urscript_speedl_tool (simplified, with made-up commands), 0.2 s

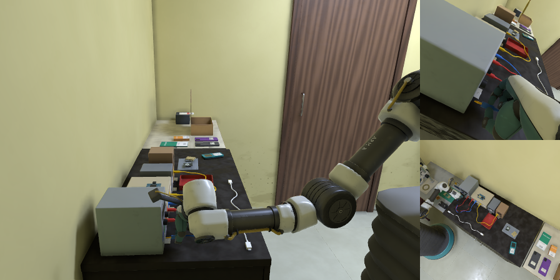R -84 504 680, -23 97 -2, -6 0 100, 0, tips 18 35 106, 19 55 108, 7 44 66, -10 42 58, -21 40 53. Base. Camera 538, 0 30 96, 100 -1 0

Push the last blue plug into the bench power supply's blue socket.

speedl(in_tool([0.013, -0.001, -0.001, -0.08, 0.31, 0.19]), a=5)
rq_move(255)
set_thumb([0.000, 0.000, 0.000])
set_index([0.000, 0.000, 0.000])
set_middle([0.000, 0.000, 0.000])
set_ring([0.000, 0.000, 0.000])
set_little([0.000, 0.000, 0.000])
set_base([0.000, 0.000, 0.00])
